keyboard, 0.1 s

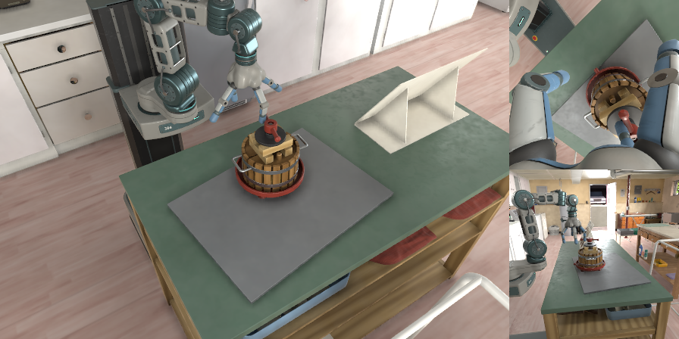R -30 742 996, 0 100 -1, 61 -1 -79, 121, tips 0 -68 158, 124 0 138, 0 72 157, -124 0 138. Base. Camera 1832, -1 71 70, 100 1 0

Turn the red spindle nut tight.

> d19 s7 q3 x4 middle 0 -2 0
